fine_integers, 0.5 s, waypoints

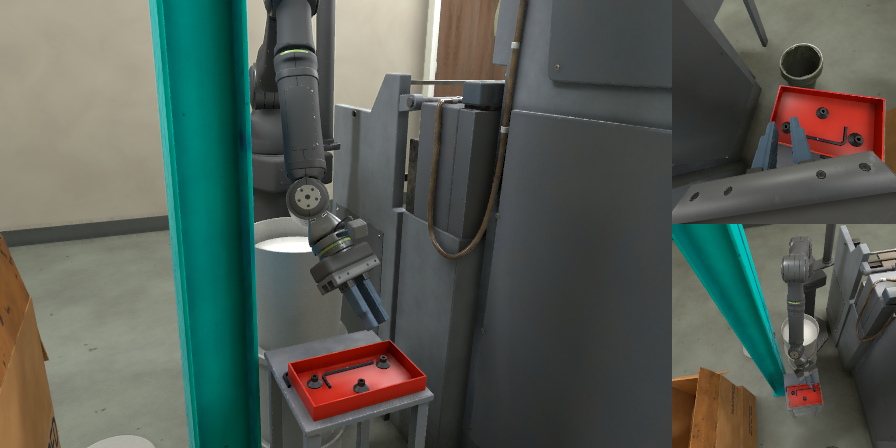R 244 645 85, -11 66 -74, 99 16 -1, 19. Camera 752 1144 481, -61 -73 -32, -77 64 2
24412,64520,8464,-16306,-19044,-6223,1870

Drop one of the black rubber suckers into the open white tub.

24532,65830,5127,-16346,-19124,-6218,1870
